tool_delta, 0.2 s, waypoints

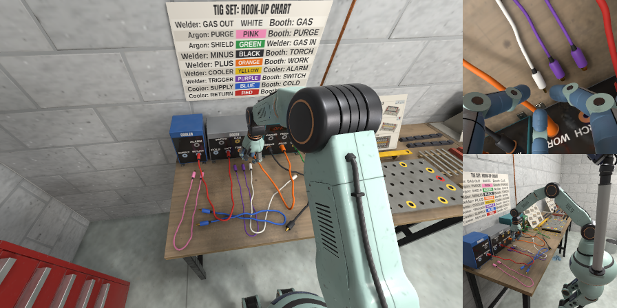R 94 588 542, 0 100 10, -59 -8 80, 26, tips 0 -21 146, 18 11 147, -18 11 146. Base. Head -8 46. Camera 685, 0 72 70, 100 0 0

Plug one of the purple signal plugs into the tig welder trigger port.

R533502517502501499499t500500500i501500500m500500500 B500500500 E503500
